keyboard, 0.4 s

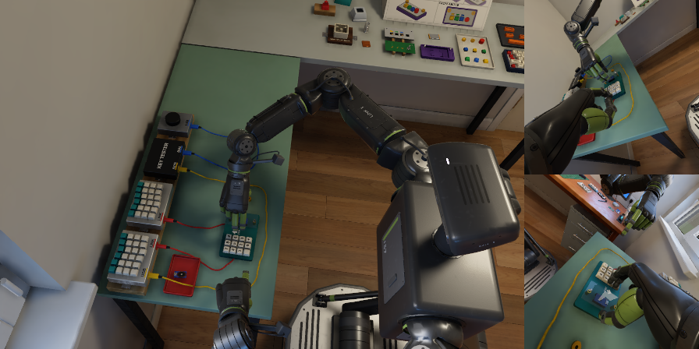R -12 1084 566, 1 100 -5, -13 -5 -99, 54, tips 15 13 124, 24 82 125, 7 82 125, -10 40 66, -21 39 60. L -8 1052 316, 0 99 15, 4 15 -99, 0, tips 33 -78 94, 29 -110 121, 6 -40 64, -10 -38 59, -22 -38 55. Base. Camera 1140, 4 84 55, 100 -4 0

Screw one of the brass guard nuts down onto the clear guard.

R> d1 r5 w1
